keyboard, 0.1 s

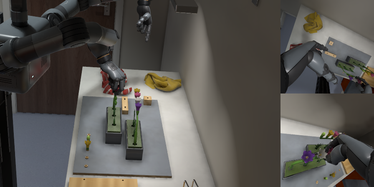R -25 859 1573, 1 100 1, 80 0 -60, 0, tips 17 39 123, 24 54 124, 6 55 124, -14 43 56. L 75 704 1915, -26 52 -81, -34 -84 -43, 70, tips 17 12 122, 29 -105 124, 6 -44 75, -13 -41 66. Base. Camera 1092, 5 48 88, 100 -9 0

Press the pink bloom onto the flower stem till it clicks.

R> r1 s1 z12 thumb -1 -15 2 index 1 12 2 middle 0 12 1 ring 0 -2 4
